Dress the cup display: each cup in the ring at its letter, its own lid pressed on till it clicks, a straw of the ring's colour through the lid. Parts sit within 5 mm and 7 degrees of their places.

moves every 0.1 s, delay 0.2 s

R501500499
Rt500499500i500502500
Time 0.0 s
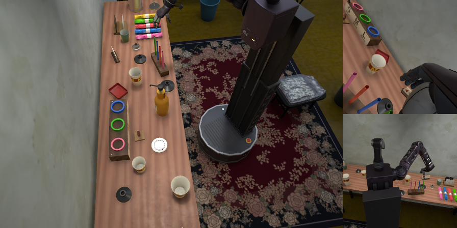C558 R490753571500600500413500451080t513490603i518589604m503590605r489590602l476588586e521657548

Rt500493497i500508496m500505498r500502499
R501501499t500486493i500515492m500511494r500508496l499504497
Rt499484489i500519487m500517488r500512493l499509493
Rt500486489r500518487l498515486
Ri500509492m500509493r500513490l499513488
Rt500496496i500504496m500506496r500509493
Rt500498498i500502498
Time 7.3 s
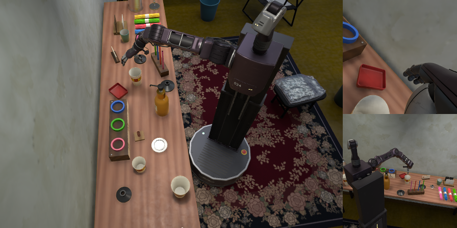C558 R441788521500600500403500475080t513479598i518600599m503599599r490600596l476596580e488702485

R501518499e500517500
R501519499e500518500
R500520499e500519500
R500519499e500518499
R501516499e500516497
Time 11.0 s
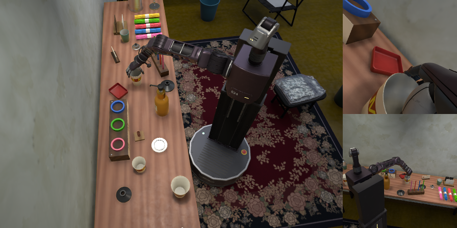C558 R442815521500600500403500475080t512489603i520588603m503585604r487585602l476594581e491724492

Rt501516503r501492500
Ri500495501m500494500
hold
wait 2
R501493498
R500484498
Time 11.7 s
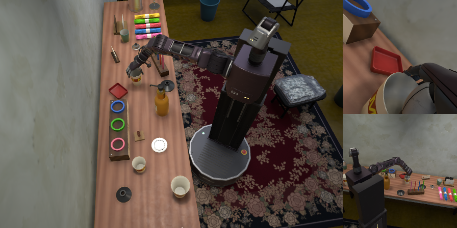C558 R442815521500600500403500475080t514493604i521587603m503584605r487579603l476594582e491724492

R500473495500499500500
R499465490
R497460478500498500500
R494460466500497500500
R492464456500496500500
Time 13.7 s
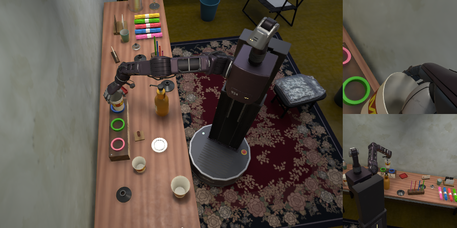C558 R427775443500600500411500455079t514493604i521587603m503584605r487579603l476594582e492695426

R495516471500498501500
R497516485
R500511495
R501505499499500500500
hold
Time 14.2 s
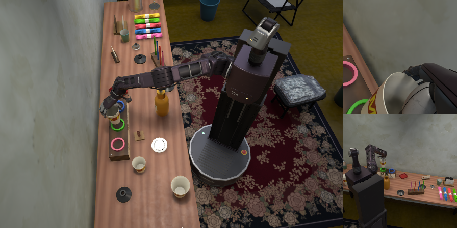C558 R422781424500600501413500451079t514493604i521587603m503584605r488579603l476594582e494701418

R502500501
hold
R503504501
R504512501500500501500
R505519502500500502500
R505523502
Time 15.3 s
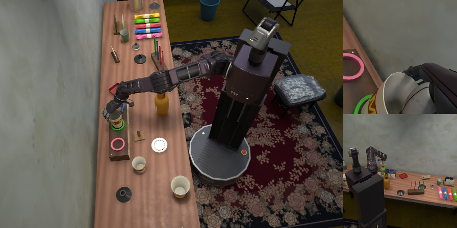C558 R424792424498600499413498451079t514493604i521587603m503584605r488579603l476594582e492709418

R501507500
hold
Rt499510501r501492501
Rt498509501
R502500501t498509501
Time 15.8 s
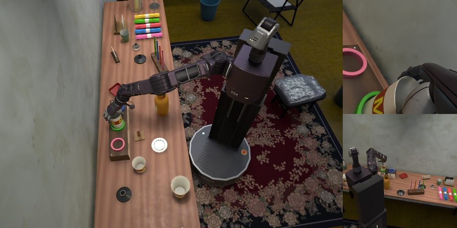C558 R424796424498600499413498451072t515498605i521583604m503582605r487581602l476594581e492712419

Rr502491501
Rt499504501m500498500r501495501
R502501500t500499500m500499500r500499500
R502502500t500498500i500502500m500502500r500502500l500503498
Rt500497500i500505500m500504500r500503500l500503497
Rt499493498i500511498m500510499r501510499l500506494
Rt497483492i498518492m500519493r501519492l498512487
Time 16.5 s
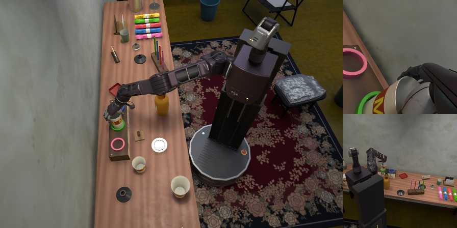C558 R424796424498600499413498451074t516496605i521583604m503583605r487583602l476594581e492712419

Rt496478487i497513492m500515493r502519491l499508492
Rt496486492r502509494l500503496
Rt499496497i498502498l502496505
Rt500501501m501500500r501498501
R501496500
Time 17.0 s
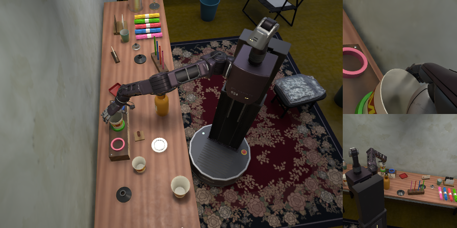C558 R424797424498600499413498451080t513476596i519600597m503602598r489604594l475603572e492713419

R501489500
R501480500t500501500l500499501
R502472499
R508473489500498500500
R517481473501495500500
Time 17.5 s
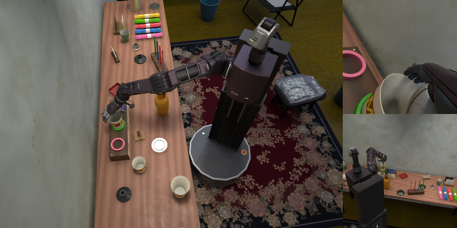C558 R424793424498600499413498451080t513477596i518601597m504602598r489602595l476599577e492710418

R525492459501492500500
R528500453500491500500
R528507453500490499500e521501474
R527510454500488499500e524511470
R528512454501487499500
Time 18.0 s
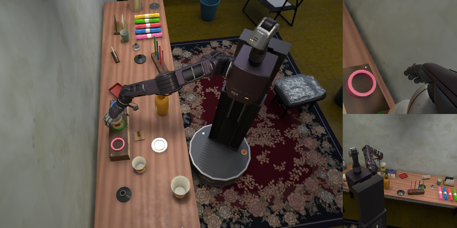C558 R432785410498600499418498443080t513478596i518601597m504602598r489602595l476599577e500702409

R528513453500487500500
R528515454500487500500
R527517455500487500500
R526519456500488500500
R526523457500488500500
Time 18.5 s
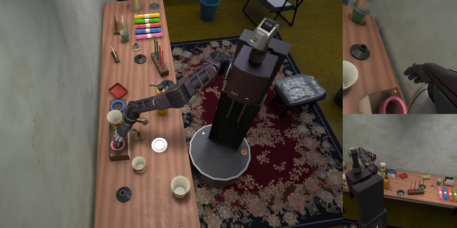C558 R445791387499600500431499427080t513478596i518601597m504602598r489602595l476599577e511707397

R524527462500490499500
R519529470500492500500
R513528479500494500500
R508523489
R504516496499498500500
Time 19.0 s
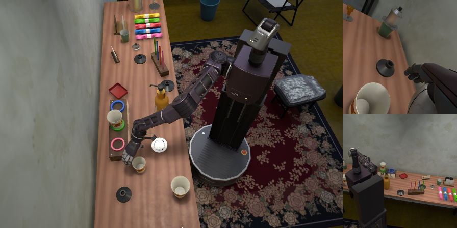C558 R456802368500600501446500416080t513478596i518601597m504602598r489602595l476599577e517717391

hold
R501502500
hold
hold
hold
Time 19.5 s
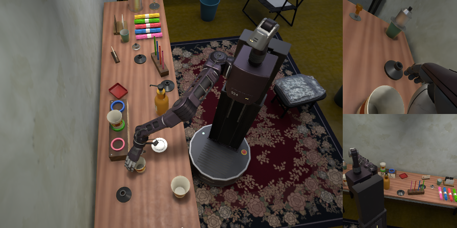C558 R458809365500600500449500414080t513478596i518601597m504602598r489602595l476599577e517723391

hold
R501500502
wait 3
R502507501t500507505i500490507m500489507r500494504l500491508
R503514501i500498502m500499500l500495504
R503521501t500507503i500496501m500498500r500493504l500495504
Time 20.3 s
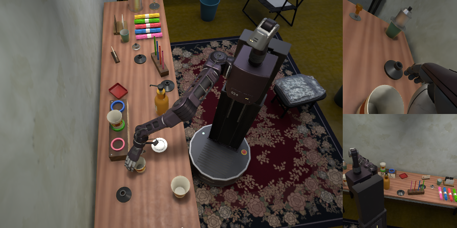C558 R458809365500600500449500414080t513478596i518601597m504602598r489602595l476599577e517723391

R502523500t500501500i500494503m500495503r500494503l500497502
R501522501t500501500m500496503e501520502
R501518500t500499500m500496503e503517501
R502510500t500502501m500497501r500499501e502509500
Rt500503502e502502499
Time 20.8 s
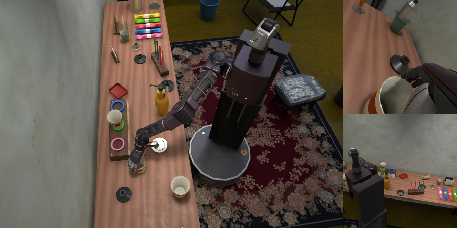C558 R458819365500600500449500414080t513484600i518592603m504594603r490593601l476588585e517731392

Rt500504501i500495502m500499500r500494501l500497502
R501501500t500509502i500492503m500498500
Rt500501500i500499500m500500501r500501500l500502499
Rt500499500i500502499
Rt500497500i500505498
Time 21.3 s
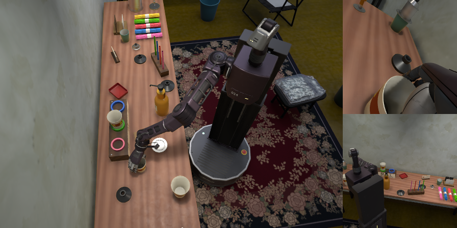C558 R459820365500600500449500414080t513491603i518587605m504591604r490587602l476585587e518734392

Rt502509502i500501500m500492501r500495501
Rt503517504i500501500m499492501r499492502
Rt502517503i501503499m499492501r497492502
Rt502517502i501494502m499492500r498492501
Rt501518501i501491503m500492500r499492501
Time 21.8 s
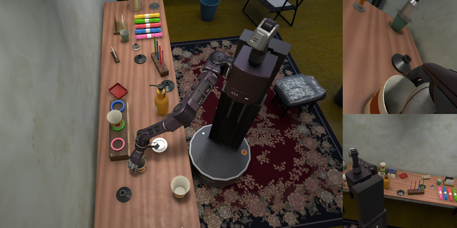C558 R459821365500600500449500414077t514497605i518590604m503585606r489585603l476589585e518734392

Rt501518500m500492500r500492501
Rt501519500m500492500r500492500
Rt501519499i500493503r501492500
Rt501519499r501492500
Ri499492503r501492500
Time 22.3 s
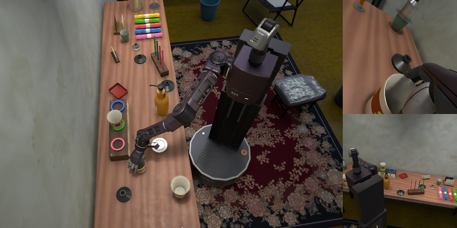C558 R459821365500600500449500414067t516505606i519591603m502580606r488574604l476589585e518734392

hold
hold
R501493500
R501484500
R501472500
R501464502t499515500
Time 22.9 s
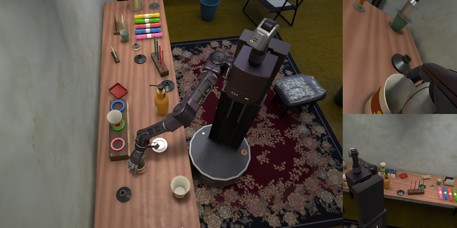C558 R459821365500600500449500414066t517506605i519591604m502579606r488572604l476589585e518733392

R498454503
R494448506i500495502e499453501
R488446511e495453506
R482449518e490459511
R473460525
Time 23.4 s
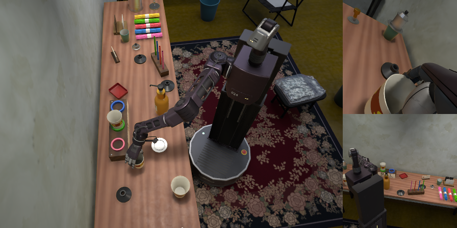C558 R457801366500600500449500414067t517505606i519590604m502579606r488571604l476589585e519718389

R466472531
R460487536
R459498537
R461506535
R466508531
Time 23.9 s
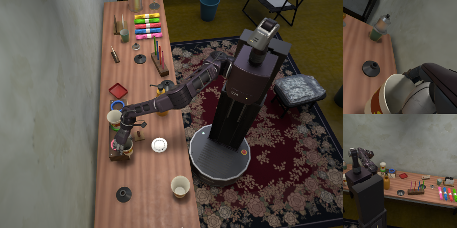C558 R445783376500600500449500414067t517505606i519591604m502579606r488571604l476589585e510707398

R475508524
R483507517
R492504509
hold
hold
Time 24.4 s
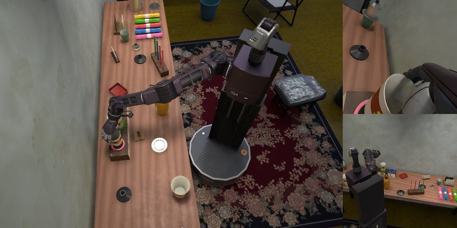C558 R427786392500600500449500414067t517505606i519591604m502579606r488571604l476589585e497715410

hold
hold
R503508501500500501500
R504517503499500502500
R504522503
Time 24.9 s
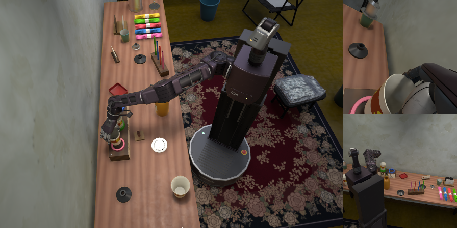C558 R426787393500600500449500414067t517505606i519591604m502579606r488571604l476589585e496716411

R503523503
R502521502e500517501
R502519501e502516500
R501516500e500514502
R501513500e499510503
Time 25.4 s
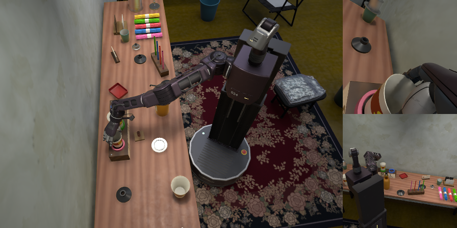C558 R427797394498600499449498414067t517505606i519591604m502579606r488571604l476589585e496722411

R501509501499500501500
hold
hold
hold
hold
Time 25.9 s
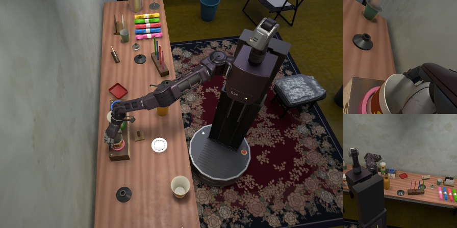C558 R427802394498600498449497414067t517505606i519591604m502579606r488571604l476589585e496728412

hold
R501501500t500508500i500497501m500497500r500497500
Rt499500500i500499500m500499500r500499500
Rt500498500i500502499m500502500r500502500l500502499
Rt500497500i500505497m500505500r500505500l500504497
Rt500489499i500511493m500514498r500517499l500509493
Rt498477492i499519485m500523491r500528491l498514486
Rt500470483i499520481m501518491
Rt499481488i499511488r501517490l499506493
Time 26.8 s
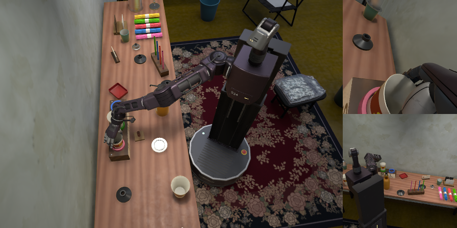C558 R427802394498600498449497414079t516498605i519595602m502585606r488578605l476592583e496728412

R502500500t496493494i500500499m501506495r501509494l500501499
R502499500t497501500i500493507r501505496
R502492500t498501501m500503498
R502483500
R504474498500499500500
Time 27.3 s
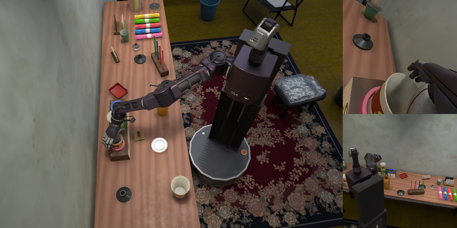C558 R427802394498600498449497414080t513473593i518609590m503605595r489605593l475602574e496728412

R510469494501497500500
R524472484501493500500
R538480474501489500500
R546487467500485500500
R548491465500482499500
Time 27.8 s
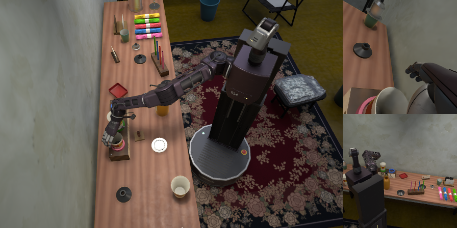C558 R431790391498600499453498412080t513473593i518605594m503606595r489606592l475602574e499717407

R547493466500480499500
R546495469501480499500
R544496470501480500500
R543497470501480500500
R541498471500480499500e518489491
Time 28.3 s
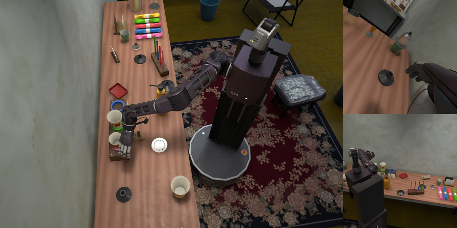C558 R453785374498600499481498402080t513473593i518605594m503606595r489606592l475602574e513709395

R540499472500480499500e511483497
R540500473500480499500e506480501
R540499472500480500500e504479503
R541500471500480500500e505483502
R542500470500480500500e510491497
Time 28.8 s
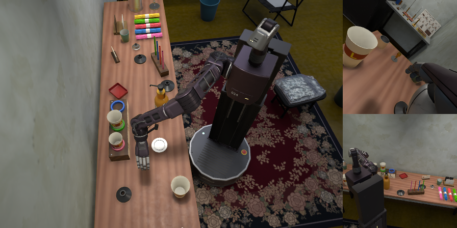C558 R473785360499600499515499401080t513473593i518605594m503606595r489606592l475602574e521704391

R543502469501480499500e518502490
R544504468501480499500e522510486
R546507467500481500500e525513485
R547510468500482500500e525517485
R544514471500485500500
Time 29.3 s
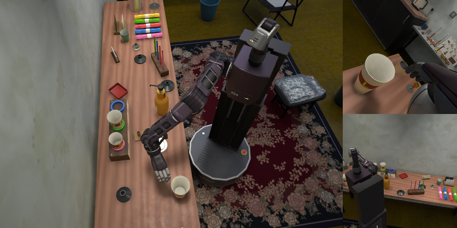C558 R494785345500600500548500412080t513473593i518605594m503606595r489606592l475602574e527702388

R537519475500487499500
R525521483500491499500
R513519491500495500500
R505512497
R502505500499499500500
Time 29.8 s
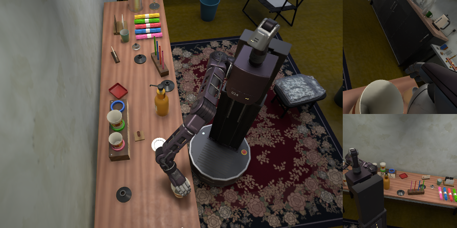C558 R513792331500600501568501427080t513473593i518605594m503606595r489606592l475602574e536713382

hold
hold
R502507503t500504502i500496503m500495503r500496503l501496504
R504514505t500505503
R504522505t500504503i500496503m500496503l501497503
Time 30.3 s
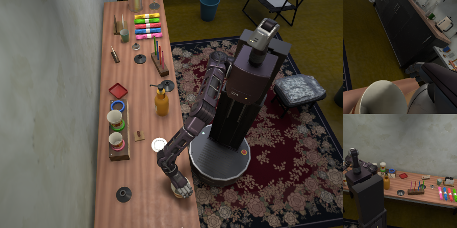C558 R514795331500600500570500429080t513473593i518605594m503606595r489606592l475602574e536716382

R503525503
R501524501t500499500i500501500m500501500
R501519501t500502501i500498501m500499500
R501511500t500500499i500499500m500499500
Rt500504502i500496502m500498501
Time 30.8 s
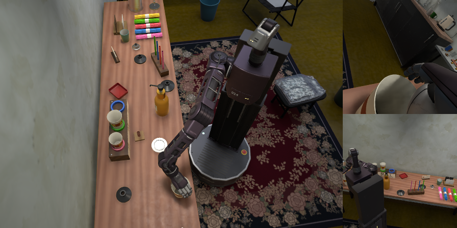C558 R515805332500600500570500429080t513477596i518601597m503601598r489602595l476598578e535722382

Rt500499500i500501500m500501501
Rm500501500
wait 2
Rt492502501i501497502m500496503r500496503
Rt493509504i501493503m500492502r499493503
Rt493510504i502493503m499492502r498492503
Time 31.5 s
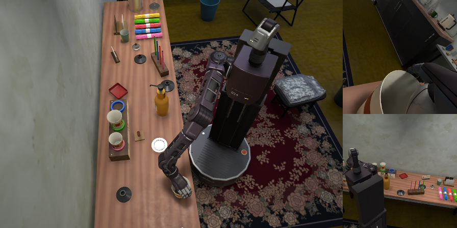C558 R515808332500600500570500429080t513478597i518601597m503601598r489602595l476598578e534724383

Rt494512504i502492503m499493502r497492503
Rt496518505i503492503m499495502r498492502
Rt497517505i503492503m500495502r499492502
Rt496516504m499494502r500492502
Rt495516503i500493502r500492502
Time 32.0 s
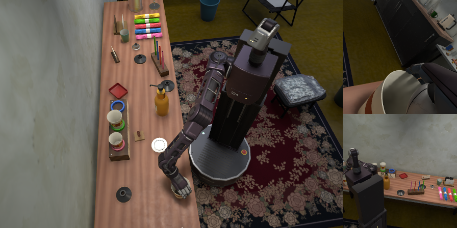C558 R515807332500600500570500429080t502486600i521595600m503592602r487591599l476598578e534724383

Rt495516503
Rt498516504m499495501
Rt500514504
hold
hold
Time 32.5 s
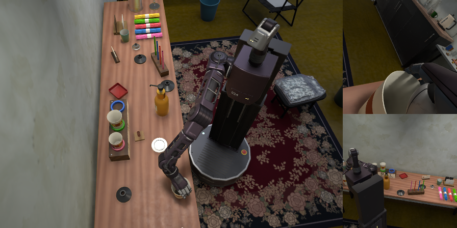C558 R515807332500600500570500429080t497488600i522592601m502591603r487588600l476598578e534724383

R501493500
R501485501500501500500
R498473501500504500500
R494466503500507500500
R485459506500512500500
R478459509500516500500
